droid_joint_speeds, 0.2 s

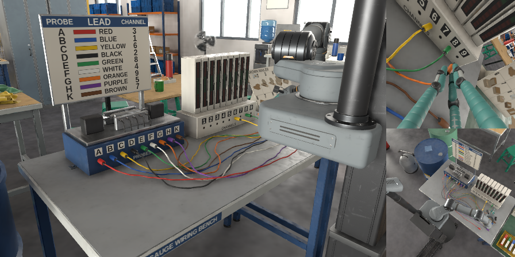R joints 25 51 76 80 -80 -60 136, 541 -461 62, 80 2 -60, 60 2 80, 18. Torso joints 877. Base. Camera -257 768 480, 69 -65 -33, -69 -73 0

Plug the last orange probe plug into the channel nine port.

[0.06, -0.24, 0.10, -0.21, 0.01, 0.05, 0.14, 1.00, 0.000, 0.000, 0.000, 0.00]
